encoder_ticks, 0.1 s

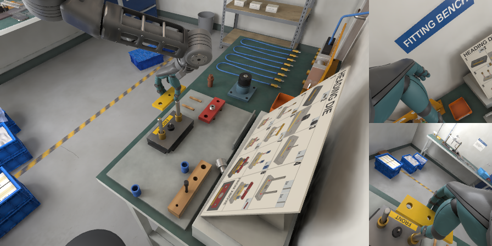R joints -3 71 -39 119 -105 94 41, 193 -360 174, 0 0 -100, -100 1 0, 38, tips 15 20 124, 24 73 125, 7 73 125, -10 43 56. L joints 92 16 -85 112 56 -97 93, 456 -57 496, 0 0 -100, -100 0 0, 96, tips 15 12 123, 21 -106 124, 4 -106 125, -13 -107 122. Torso joints 628. Camera 571 -803 658, -39 55 -74, 83 56 -3
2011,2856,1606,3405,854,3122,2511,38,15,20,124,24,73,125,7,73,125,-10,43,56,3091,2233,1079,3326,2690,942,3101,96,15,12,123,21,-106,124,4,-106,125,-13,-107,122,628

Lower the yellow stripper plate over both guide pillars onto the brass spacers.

1998,2876,1608,3369,857,3094,2464,24,17,48,116,22,57,121,6,60,121,-10,43,56,3091,2233,1079,3326,2691,942,3100,96,15,12,123,21,-106,124,4,-106,125,-13,-107,122,628
